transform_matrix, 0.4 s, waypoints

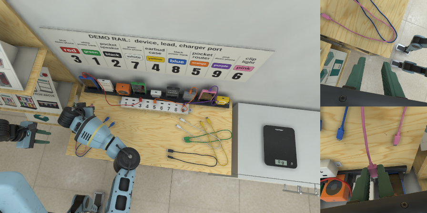R 602 14 95, 47 -5 -88, -8 99 -10, 15. L 417 159 158, 6 -40 -91, -99 -14 0, 30. Base. Camera 341 -389 1123, 30 4 -95, 13 -99 0
right matrix: -0.879 -0.084 0.470 0.602 -0.122 0.991 -0.051 0.014 -0.461 -0.102 -0.881 0.095; gripper: 0.015
left matrix: 0.130 -0.990 0.061 0.417 -0.904 -0.144 -0.404 0.159 0.408 -0.003 -0.913 0.158; gripper: 0.030
base: 0.000 0.000 0.000

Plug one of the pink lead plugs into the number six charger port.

right matrix: -0.659 -0.491 0.570 0.602 -0.614 0.788 -0.031 -0.046 -0.434 -0.370 -0.821 0.118; gripper: 0.000
left matrix: 0.130 -0.990 0.061 0.417 -0.904 -0.144 -0.403 0.159 0.407 -0.003 -0.913 0.158
